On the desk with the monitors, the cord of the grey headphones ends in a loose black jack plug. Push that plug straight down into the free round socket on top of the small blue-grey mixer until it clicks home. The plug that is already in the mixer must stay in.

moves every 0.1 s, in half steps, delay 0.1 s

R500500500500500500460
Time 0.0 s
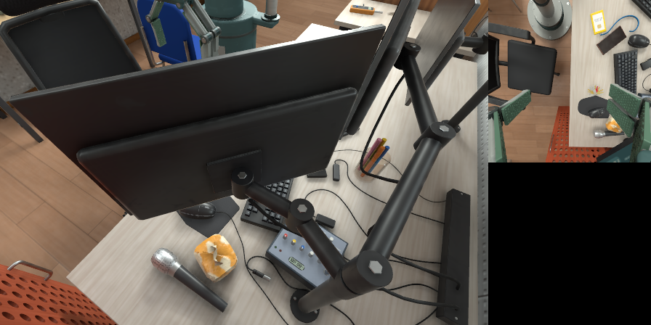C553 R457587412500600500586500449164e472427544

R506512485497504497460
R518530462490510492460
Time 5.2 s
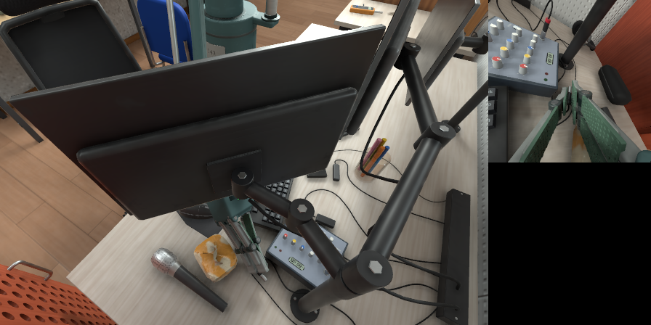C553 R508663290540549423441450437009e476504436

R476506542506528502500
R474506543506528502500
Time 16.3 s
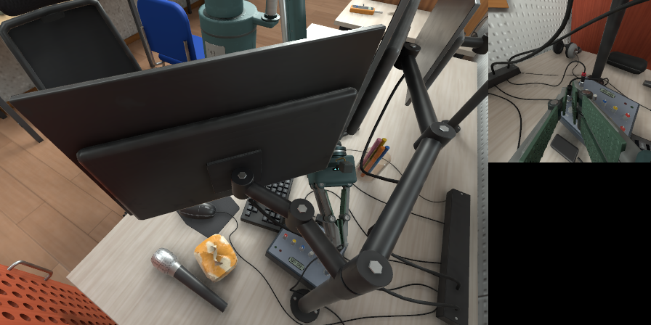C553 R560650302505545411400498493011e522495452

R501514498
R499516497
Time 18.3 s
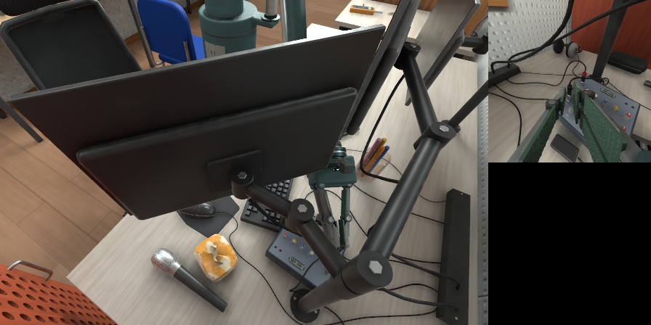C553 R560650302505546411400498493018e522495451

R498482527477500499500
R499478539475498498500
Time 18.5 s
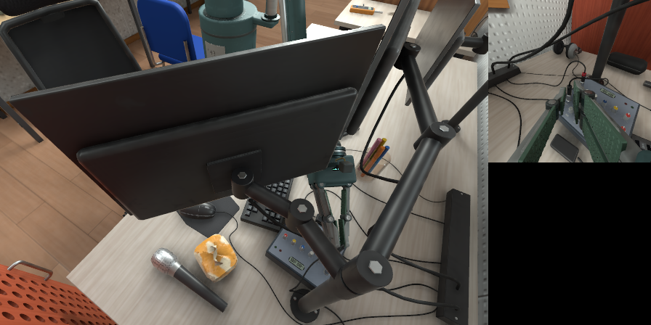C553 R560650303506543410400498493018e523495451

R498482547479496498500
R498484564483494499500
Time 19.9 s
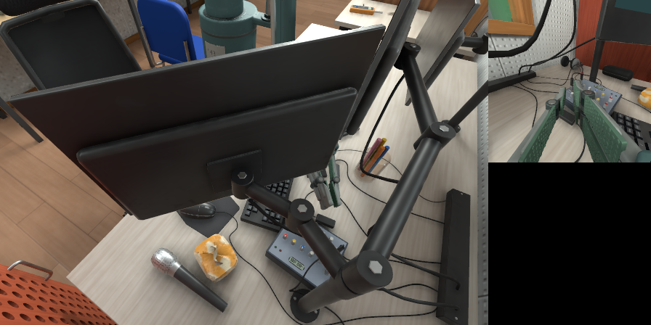C553 R559644327513524404401497486018e525493454

hold
hold
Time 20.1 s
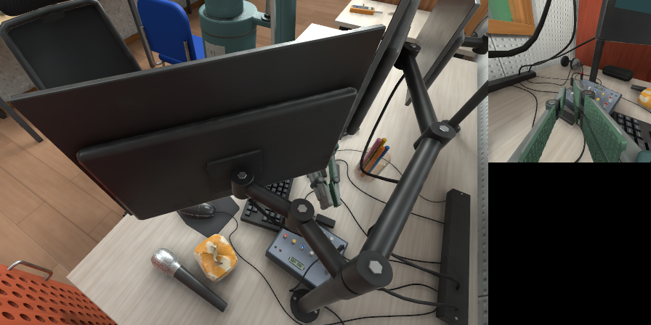C553 R559644327513524404401497486018e525493454

done
